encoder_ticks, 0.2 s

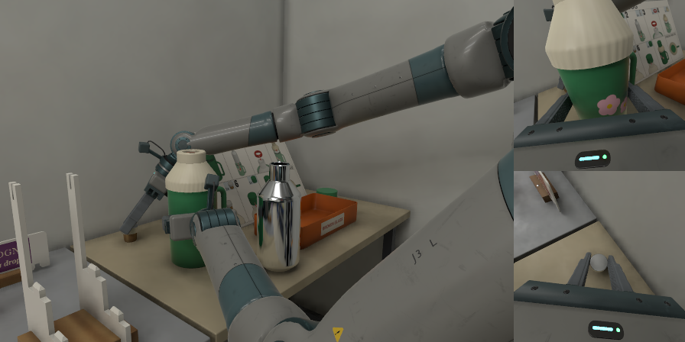R joints 69 29 -80 45 86 -40 -16, 905 -285 43, 54 28 -79, 45 -89 0, 40. L joints 35 -2 -52 77 -152 24 -2, 705 -258 91, 59 -77 -24, -80 -61 0, 109. Torso joints 731. Camera 295 502 387, 31 -93 -21, -95 -31 0
2836,2374,1142,2564,3031,1587,1871,40,2444,2025,1454,2920,314,2317,2027,109,731

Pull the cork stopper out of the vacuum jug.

2835,2372,1143,2560,3033,1587,1868,60,2445,2025,1454,2919,316,2317,2027,99,730
